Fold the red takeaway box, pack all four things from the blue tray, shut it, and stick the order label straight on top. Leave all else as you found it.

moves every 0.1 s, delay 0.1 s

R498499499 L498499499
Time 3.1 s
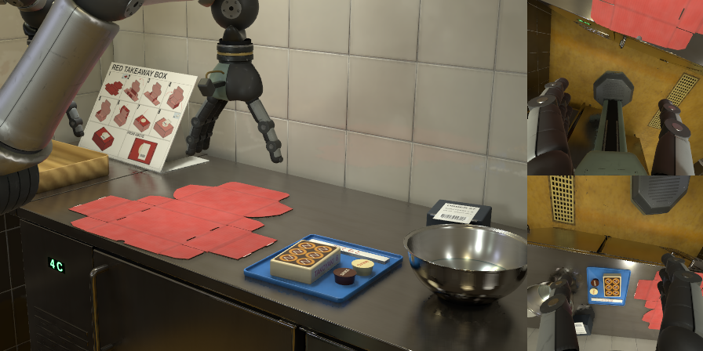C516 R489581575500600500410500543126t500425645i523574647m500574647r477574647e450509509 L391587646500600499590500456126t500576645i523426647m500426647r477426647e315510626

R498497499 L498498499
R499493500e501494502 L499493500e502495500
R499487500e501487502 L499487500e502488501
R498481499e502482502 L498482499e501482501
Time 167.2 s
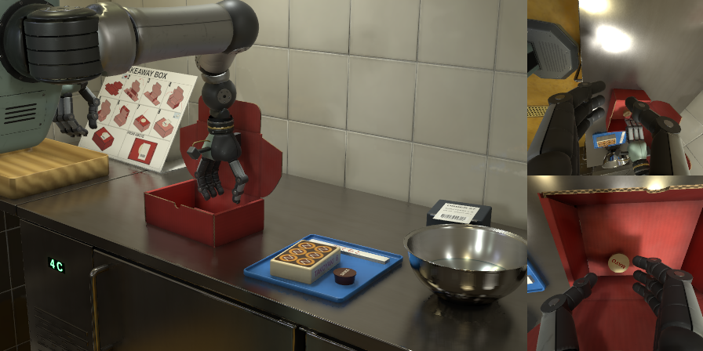C516 R476634686503600503424500564053t500464645i523533646m500535646r477534647e485533616 L395600706529596504557480580029t500524645i523478647m500477646r477477646e302515708

R510486478500511500500e513487484
R517493471500514501500e516488479
R524494465500514501500e521492471
R530496459500514501500e524497464
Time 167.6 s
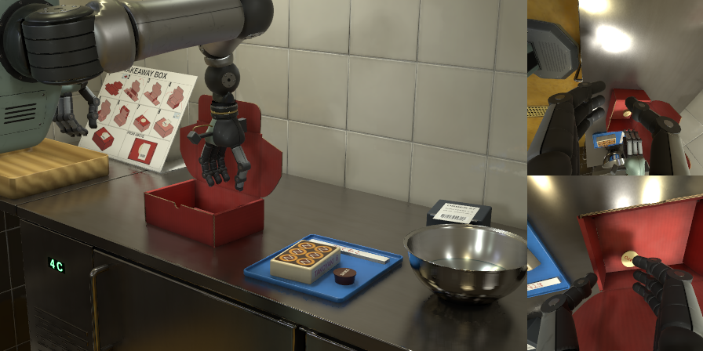C516 R480626677504600504433500575053t500464645i523534646m500535646r477534647e492526607 L395600706529596504556480580029t500524645i523478647m500477646r477477646e302515708

R533497457500514502500e523499461
R533497457500515502500
R530498461500514501500
R528499465499514500500
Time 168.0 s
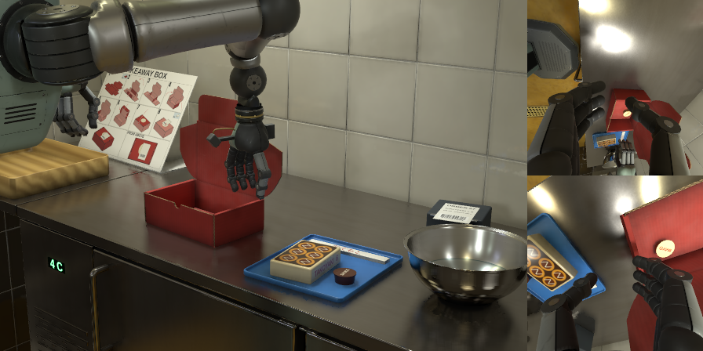C516 R494624660502600503451498587053t500464645i523534646m500535646r477534647e503525589 L395600706529596504557480580029t500524645i523478647m500477646r477477646e302515708

R526500468499515501500
R524501470500516501500
R523502470500515501500i500501500r500501499
R523502470499515500500t500499500e505501477
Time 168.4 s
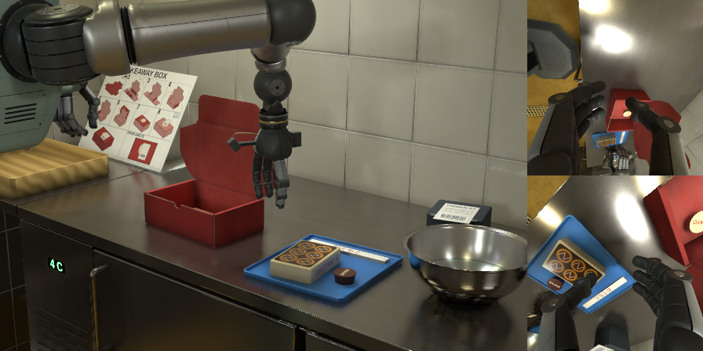C516 R506625646502600502472498596053t500464645i523534646m500535646r477534647e508526575 L395600706529596504556480580029t500524645i523478647m500477646r477477646e302515708

R524503470499515500500r500501500e504501478
R523504472500515501500e503503480
R523505472500515501500
R522505473499515500500
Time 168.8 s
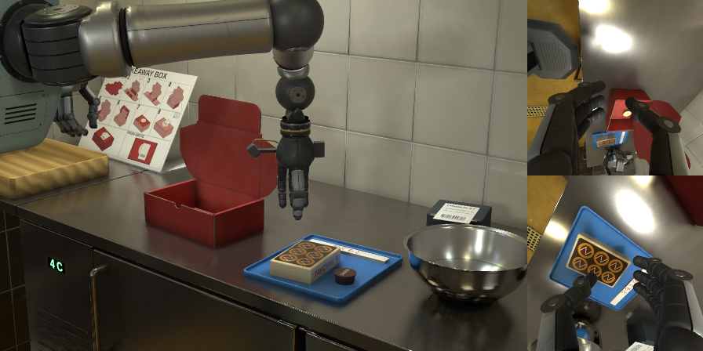C516 R517626633501600501495499600053t500464645i523534646m500535646r477535647e510527563 L395600706529596504556480580029t500524645i523478647m500477646r477477646e302515708

R522506474499515500500
R522506475500515501500
R520507475500515501500
R520510476500516500500
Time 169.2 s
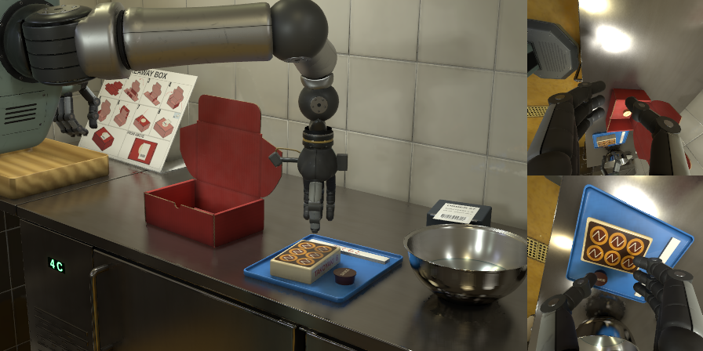C516 R527629622500600500518500598053t500464645i523534646m500535646r477535647e511530555 L395600706529596504556480580029t500524645i523478647m500477646r477477646e302515708

R520513478500516500500
R519518480500515500500
R516522481500514500500
R509515488500508499500
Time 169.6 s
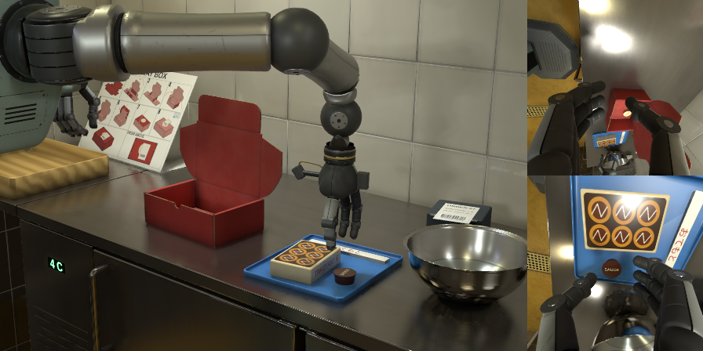C516 R536635613500600500541500591053t500464645i523534646m500535646r477535647e511533549 L395600706529596504556480580029t500524645i523478647m500477646r477477646e302515708

R503504496
Re500496504
R498498500500500500500
hold
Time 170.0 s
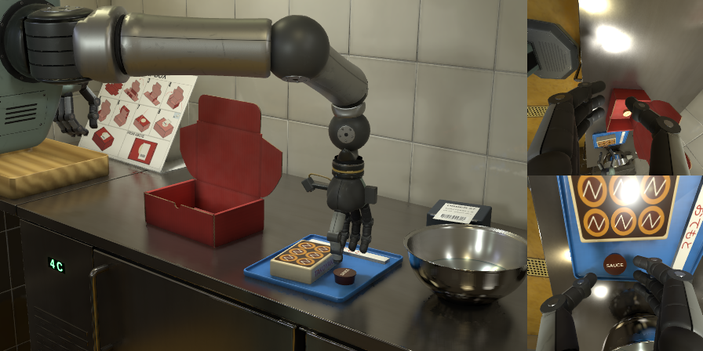C516 R539639609500600500547500588053t500464645i523534646m500535646r477535647e511535548 L395600706529596504556480580029t500524645i523478647m500477646r477477646e302515708

R499500499
hold
hold
L498500500
hold
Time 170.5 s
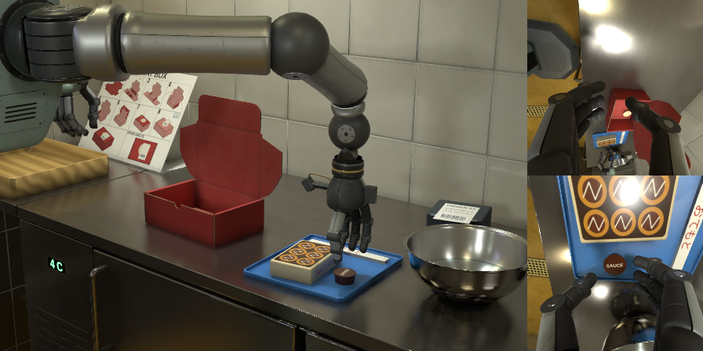C516 R539639610500600500547500588053t500464645i523534646m500535646r477535647e511534548 L395600706529596504557480580029t500524645i523478647m500477646r477477646e302514708

hold
L499499499
hold
R499506499
R499518500
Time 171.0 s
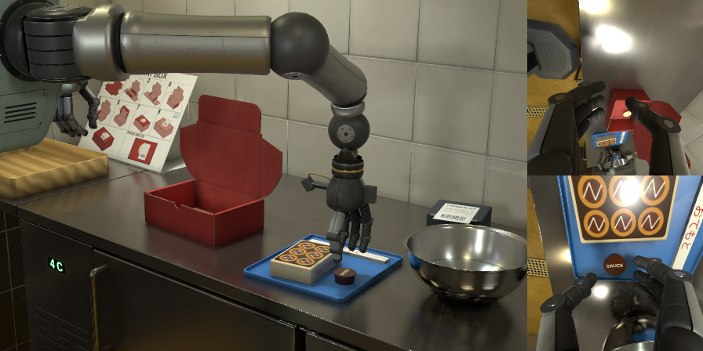C516 R539639610500600500547500588053t500464645i523534646m500535646r477535647e511534548 L395600706529596504556480580029t500524645i523478647m500477646r477477646e302515708

R499524500
R500521500
R499516500
R499511499
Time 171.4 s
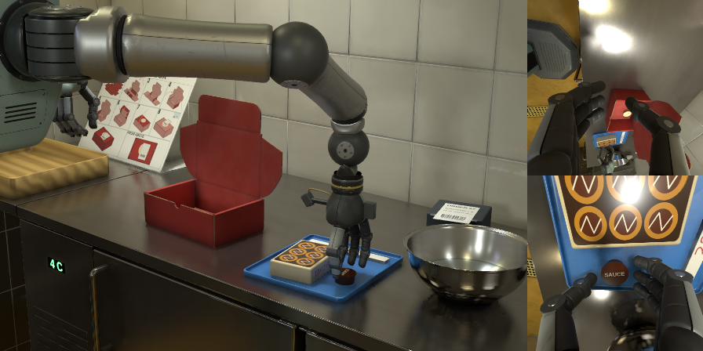C516 R539648610500600500547500588053t500464645i523534646m500535646r477535647e511539551 L395600706529596504556480580029t500524645i523478647m500477646r477477646e302515708

R499507499
hold
hold
Rt500502500i500499500m500498500r500498500
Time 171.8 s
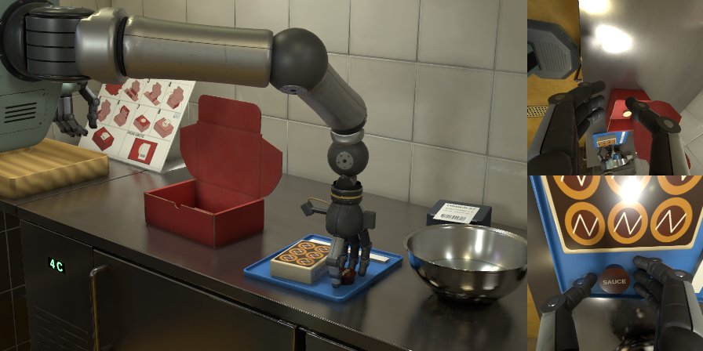C516 R539652610500600500547500588053t500464645i523534646m500535646r477535647e511541552 L395600706529596504556480580029t500524645i523478647m500477646r477477646e302515708

Rt500505500i500495500m500495500r500495500
Rt500509500i500492500m500492500r500491500
Rt500511500i500489500m500489500r500489500
Rt500502500i500500501m500499500r500499500
Rt500505499i500499500m500498499r500498499
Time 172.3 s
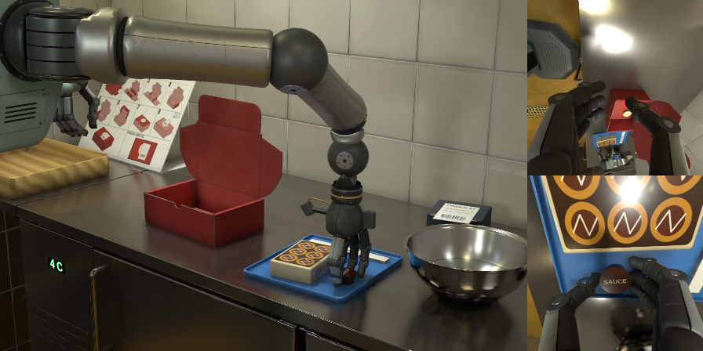C516 R539652610500600500547500588039t500471645i523526646m500528647r477526647e511541552 L395600706529596504556480580029t500524645i523478647m500477646r477477646e302515708

Rt500508498i500499500m500496499r500498499
Rt500510498i500496499m500494499r500496499
Rt500508498m500493499
Rt500509498i500495499m500490498r500495499
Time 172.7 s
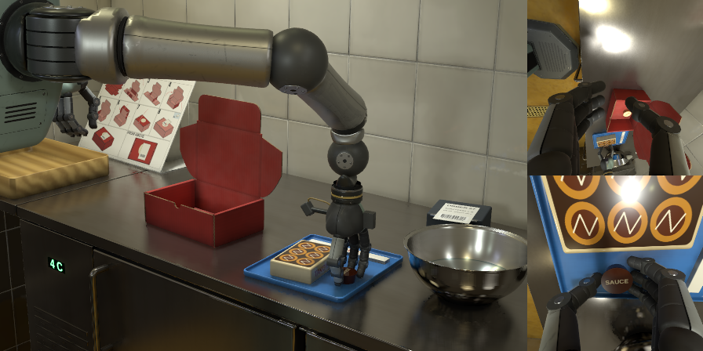C516 R539652610500600500547500588038t500474644i523525646m500529647r477525646e511541552 L395600706529596504556480580029t500524645i523478647m500477646r477477646e302515708

Rm500488498
hold
Rt500509498i500498500m500487498r500497500
Ri500498500m500487497
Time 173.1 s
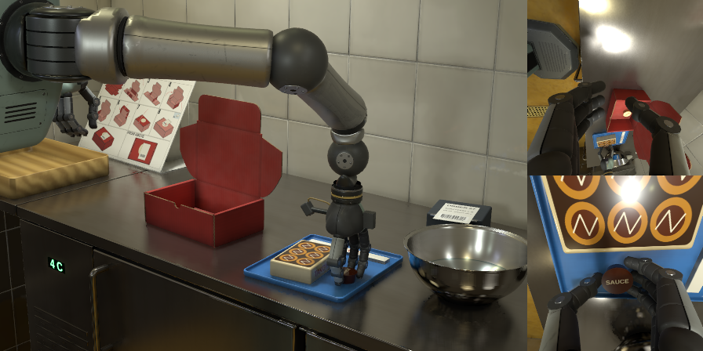C516 R539652610500600500547500588037t500474644i523521646m500529647r477522645e511541552 L395600706529596504556480580029t500524645i523478647m500477646r477477646e302515708

hold
hold
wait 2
R498499500
hold
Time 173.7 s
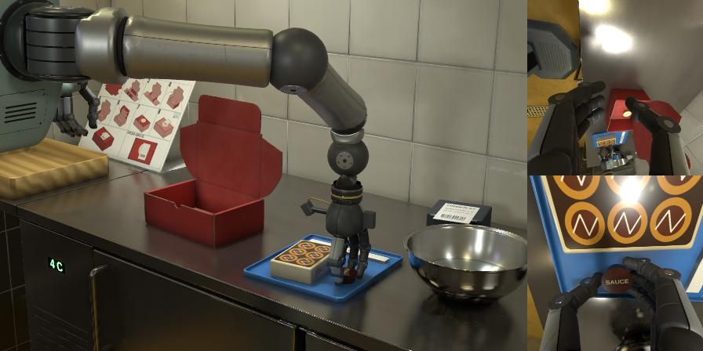C516 R539652610500600500547500588037t500474645i523520645m500529647r477521646e511541552 L395600706529596504556480580029t500524645i523478647m500477646r477477646e302515708

hold
hold
R499487500500499500500
R499475500500497500500
R498470501500494500500
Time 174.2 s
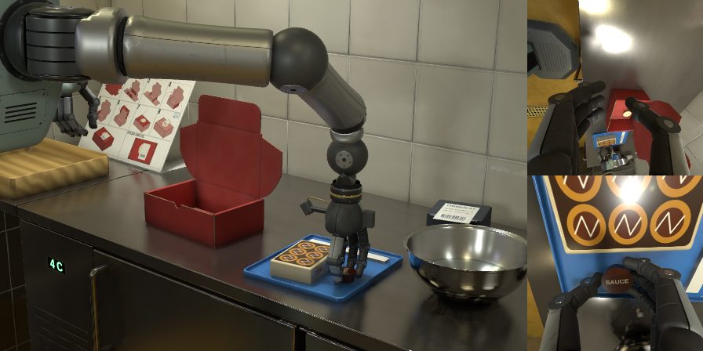C516 R538650610500600500547500588037t500474645i523520645m500529647r477521646e511540551 L395600706529596504556480580029t500524645i523478647m500477646r477477646e302515708

R495470502500491500500
R489468508500487500500e500483502 Le502500500
R483468514499483500500
R479475518499482500500
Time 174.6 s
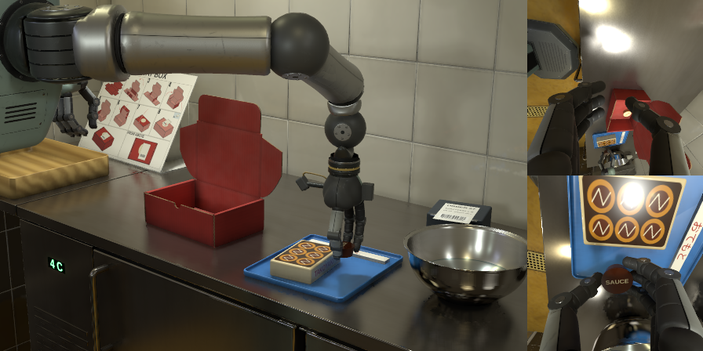C516 R536637612500600501534499594037t500474645i523520645m500529647r477521646e511533549 L395600706529596504556480580029t500524645i523478647m500477646r477477646e302515708

R476483520500482500500
R474487522500482500500
R472490523500482500500
R470492526500482500500e499492523
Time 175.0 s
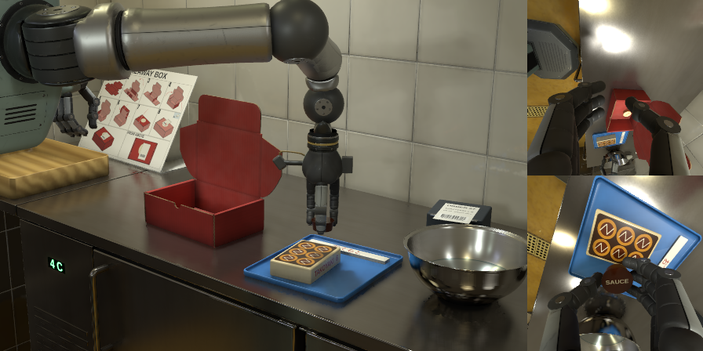C516 R526628621501600500507500600037t500474645i523520645m500529647r477521646e511529553 L395600706529596504556480580029t500524645i523478647m500477646r477477646e302515708

R468493528500482500500
R466493530500482500500
R463495531500482500500
R463496531501482499500
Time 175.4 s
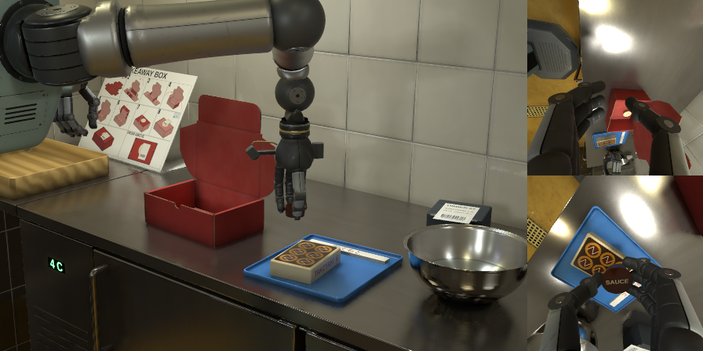C516 R512626633501600500479500598037t500474645i523520645m500529647r477521646e510526564 L395600706529596504556480580029t500524645i523478647m500477646r477477646e302515708

R463497531501482500500e492495535
R465497531500483500500
R465498533500484500500
R463501533500485500500
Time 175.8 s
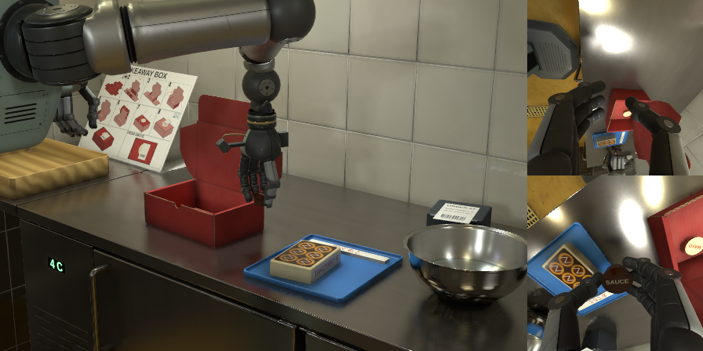C516 R497624647501600501454500589037t500474645i523520645m500529647r477521646e507524579 L395600706529596504556480580029t500524645i523478647m500477646r477477646e302514708

R462501533500486500500
R463502533500487501500e479501542
R463504534500487501500e476501542
R462505535500487500500
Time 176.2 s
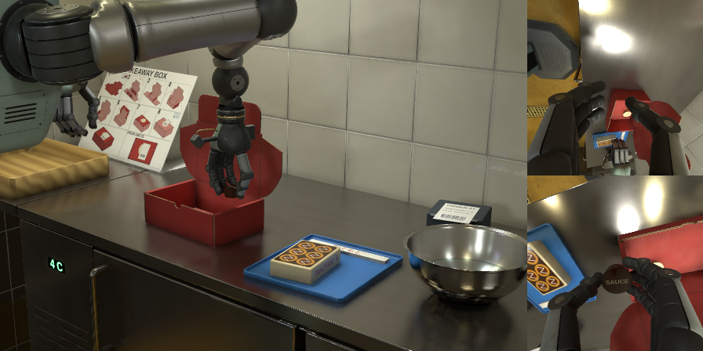C516 R480625662500600500436500577037t500474645i523520645m500529647r477521646e500525596 L395600706529596504556480580029t500524645i523478647m500477646r477477646e302514708

R463505533500487500500
R477503520500492500500
hold
hold
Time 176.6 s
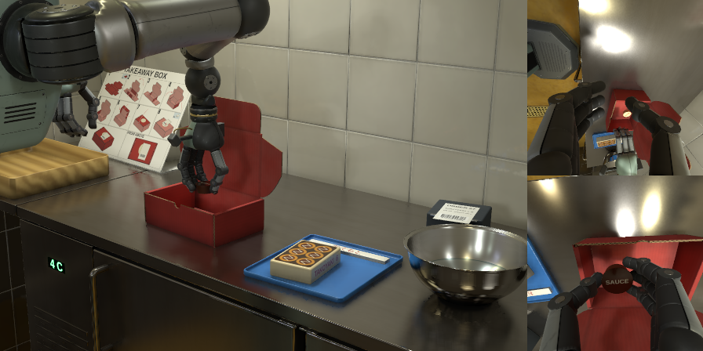C516 R466628675500600500424501565037t500474645i523520645m500529647r477521646e489526611 L394601707529596504556480580029t500524645i523478647m500477646r477477646e302514708

hold
hold
hold
R499515500
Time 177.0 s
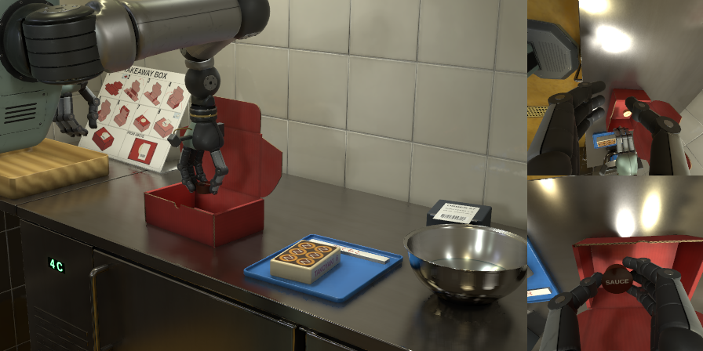C516 R466628675500600500424500565037t500474645i523520645m500529647r477521646e489526611 L395600706529596504557480580029t500524645i523478647m500477646r477477646e302514708

R499530500
R499533499
R500528499
R500525498
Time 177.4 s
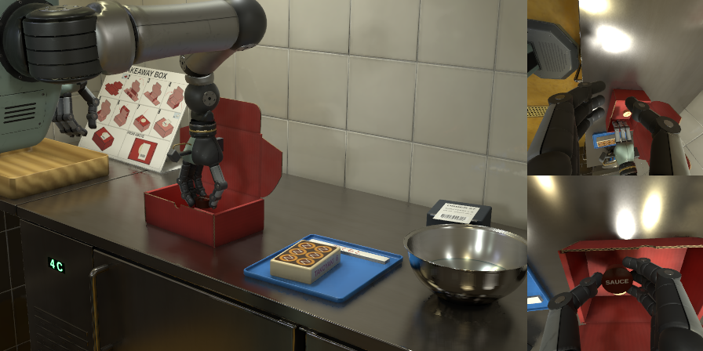C516 R465638676500600500424500565037t500474645i523520645m500529647r477521646e488533613 L394600707529596504556480580029t500524645i523478647m500477646r477477646e302514708

R499522498e495512505
R499518498
R500515498
R500511499
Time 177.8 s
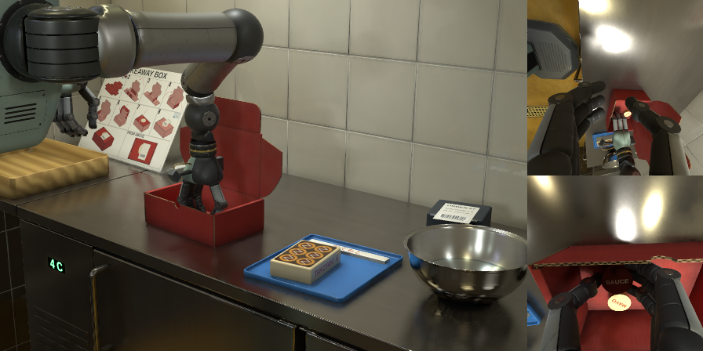C516 R465648675500600500424500565037t500474645i523520645m500529647r477521646e487539614 L394600706529596504556480580029t500524645i523478647m500477646r477477646e302515708

R501509499
hold
R500501498t500506499m500490498
Rt500502500m500497500r500499500
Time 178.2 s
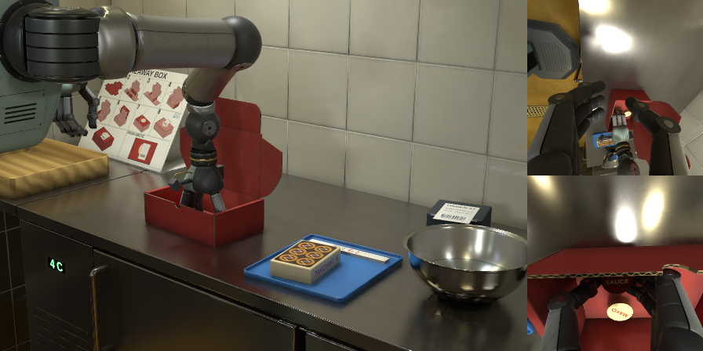C516 R465652676500600500424500565037t500474645i523520645m500529647r477521646e486541615 L394600706529596504556480580029t500524645i523478647m500477646r477477646e302515708

Rt500500499m500501500r500501500
Rt500500499i500501500
Rt500500499i500502500m500502500r500502500
Rt500499500r500502500
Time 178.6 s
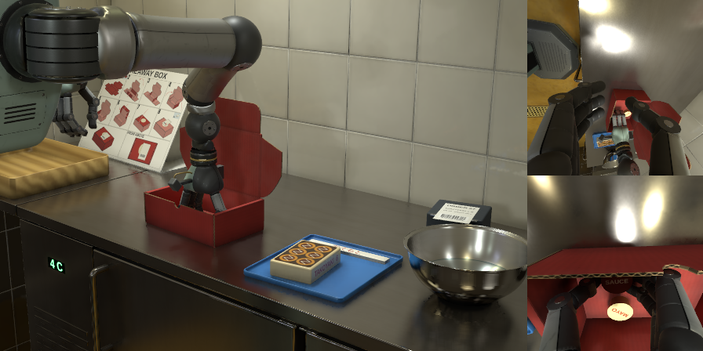C516 R465652675500600500424500565039t500473645i523520645m500530647r477522646e486541615 L394600706529596504556480580029t500524645i523478647m500477646r477477646e302515708

Rt500497500i500504500m500504500r500504500
Rt500493500i500509500m500508500r500509500
Rt500490501i500512501m500511500r500510501
Rt500493501m500510500
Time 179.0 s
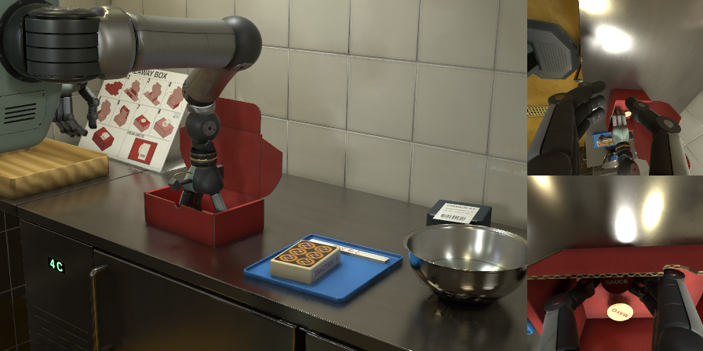C516 R465652675500600500424500565047t500469645i523526646m500534647r477528646e486541615 L394600706529596504556480580029t500524645i523478647m500477646r477477646e302515708

Rt500496500r500505500
Rt500498500m500505500
Rt500498500i500502500r500502500
R500499498m500501499
hold
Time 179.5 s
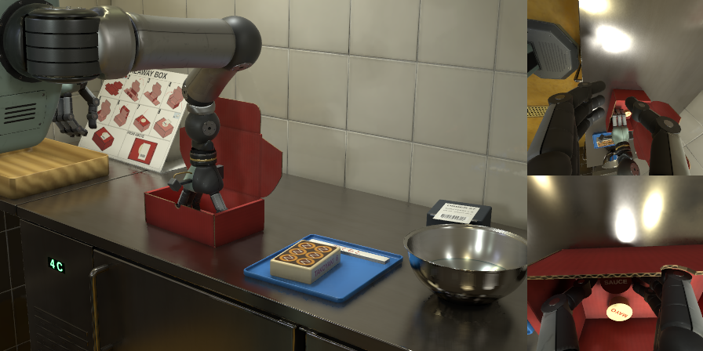C516 R465652675500600500424500565060t500464645i523534646m500542647r477534647e486541615 L394600706529596504556480580029t500524645i523478647m500477646r477477646e302515708

hold
Rt500500499m500496500
Rm500495501
Rt500501500m500495501
Rm500495501
hold
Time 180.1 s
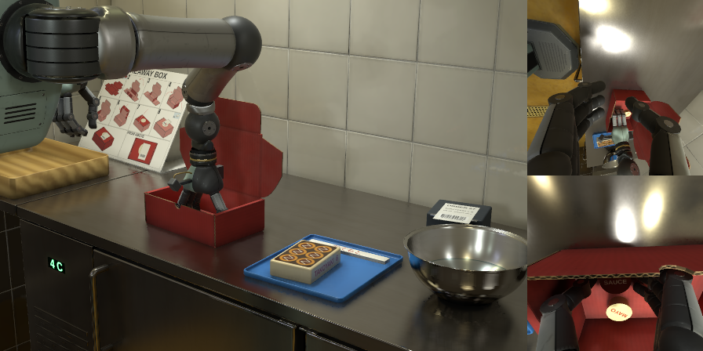C516 R465652675500600500424500565056t500464645i523534646m500537647r477534647e486541615 L394600706529596504556480580029t500524645i523478647m500477646r477477646e302515708

hold
Rm500498500
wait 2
Rm500499499
R501500498 L501499498
hold
Rm500501500
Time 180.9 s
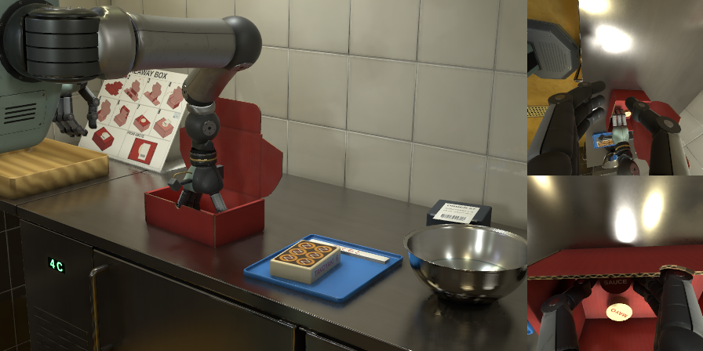C516 R465652675500600500424500565051t500464645i523534646m500533646r477535647e486541615 L395600706529596504556480580029t500524645i523478647m500477646r477477646e302514708

hold
hold
R500488499t500499500
R501475499
R501464499
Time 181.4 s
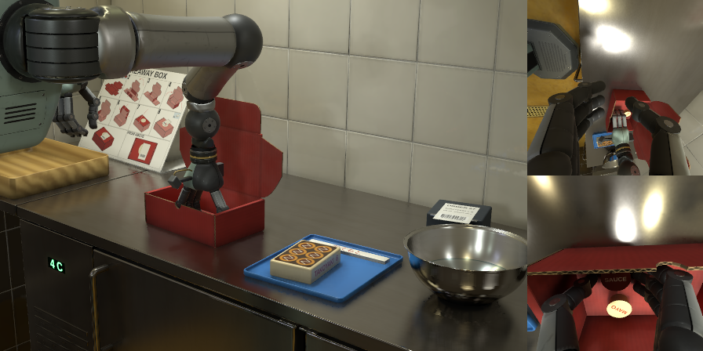C516 R465649675500600500424500565052t500464645i523534646m500534646r477535647e486540614 L395600706529596504556480580029t500524645i523478647m500477646r477477646e302514708

R501458498t500498500i500502500m500502500r500501500
R503457496e504473494
R505461494e504474493
R511474489500499500500t500496500i500504500m500504500r500504500
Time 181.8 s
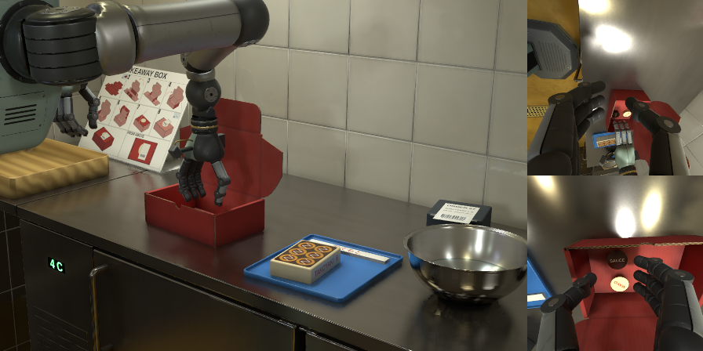C516 R467632675500600500424500565055t500463645i523536646m500535646r477535647e489530611 L395601706529596504556480580029t500524645i523478647m500477646r477477646e302515708

R519485483500498500500t500498500i500501500m500502500r500502500
R527493474500497501500t500495500i500504500m500505500r500505500
R533494468500497501500t500498500i500501500m500501500r500502500
R538495463500497500500t500495500i500505500m500504500r500505500
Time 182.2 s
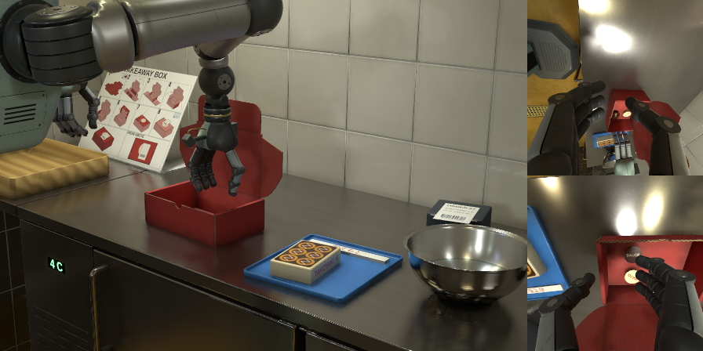C516 R476626667500600501422500562061t500460645i523538646m500539646r477538647e495524603 L395600706529596504556480580029t500524645i523478647m500477646r477477646e302515708

R539496461t500499500i500502500m500501500r500501500e518493464
R537498463499498500500t500496500i500505500m500505500r500504500
R535499465499497500500t500498500i500501500m500502500r500501500
R533501467500497500500t500495500i500504500m500505500r500505500
